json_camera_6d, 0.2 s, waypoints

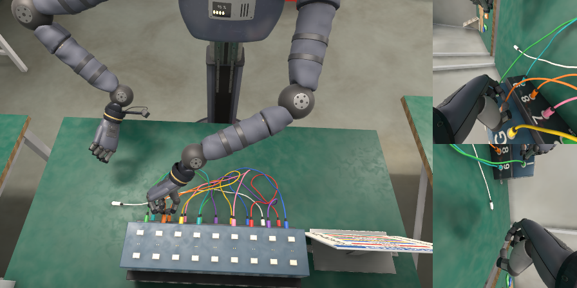R -402 31 948, -68 48 55, 22 85 -47, 10, tips 18 30 106, 18 64 107, 6 44 74, -10 40 66, -21 39 60. L -159 215 832, 2 95 30, 100 1 -8, 0, tips 18 -36 107, 19 -53 109, 7 -45 63, -11 -43 56, -22 -42 51. Base. Camera 1760, 2 -49 -87
{"right": {"position": [-0.402, 0.031, 0.948], "rotation": [0.694, 0.203, 0.690, 0.221, 0.853, -0.473], "gripper": 0.010, "thumb": [0.018, 0.030, 0.106], "index": [0.018, 0.064, 0.107], "middle": [0.006, 0.044, 0.074], "ring": [-0.010, 0.040, 0.066], "little": [-0.021, 0.039, 0.060]}, "left": {"position": [-0.159, 0.215, 0.832], "rotation": [0.078, -0.297, 0.952, 0.997, 0.008, -0.080], "gripper": 0.000, "thumb": [0.018, -0.036, 0.107], "index": [0.019, -0.053, 0.109], "middle": [0.007, -0.045, 0.063], "ring": [-0.011, -0.043, 0.056], "little": [-0.022, -0.042, 0.051]}, "base": [0.000, 0.000, 0.000]}

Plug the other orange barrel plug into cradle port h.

{"right": {"position": [-0.402, 0.033, 0.948], "rotation": [0.694, 0.201, 0.691, 0.221, 0.854, -0.471], "gripper": 0.010, "thumb": [0.019, 0.029, 0.106], "index": [0.018, 0.064, 0.107], "middle": [0.006, 0.043, 0.073], "ring": [-0.010, 0.040, 0.066], "little": [-0.021, 0.039, 0.060]}, "left": {"position": [-0.157, 0.227, 0.826], "rotation": [0.078, -0.294, 0.953, 0.997, 0.004, -0.080], "gripper": 0.000, "thumb": [0.021, -0.060, 0.090], "index": [0.024, -0.031, 0.090], "middle": [0.007, -0.045, 0.063], "ring": [-0.011, -0.044, 0.055], "little": [-0.021, -0.041, 0.051]}, "base": [0.000, 0.000, 0.001]}
